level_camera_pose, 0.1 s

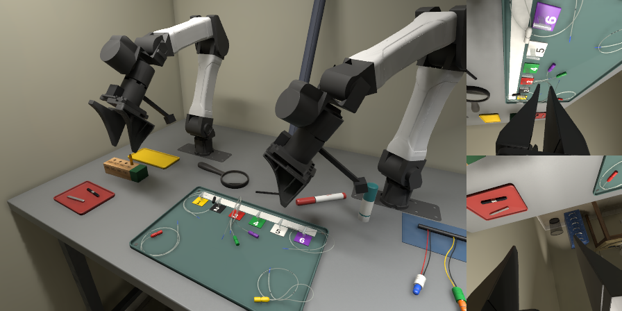R -268 273 594, -35 74 -57, 84 -3 -55, 75. L 108 335 446, -52 85 2, -39 -22 -89, 13. Camera 422, 0 46 89, 100 1 0
R433568398465574443584497445075 L527584362448585502461478411013

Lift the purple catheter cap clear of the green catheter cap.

L518580360451587509453482414018
